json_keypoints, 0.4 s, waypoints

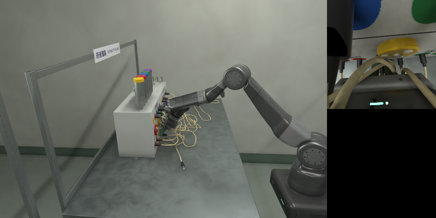R 747 -321 68, 58 -1 -82, 0 -100 1, 13. Base. Camera 548 877 686, 14 -92 -36, -99 -13 -5
{"arm": {"points": [677.7, -320.1, 166.4, 747.2, -304.4, 68.4, 747.0, -337.8, 68.6]}, "base": [0.0, 0.0, 0.000]}

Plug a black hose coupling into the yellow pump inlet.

{"arm": {"points": [682.5, -321.7, 171.1, 750.8, -298.0, 72.6, 751.0, -344.3, 72.4]}, "base": [0.1, 0.0, 0.000]}
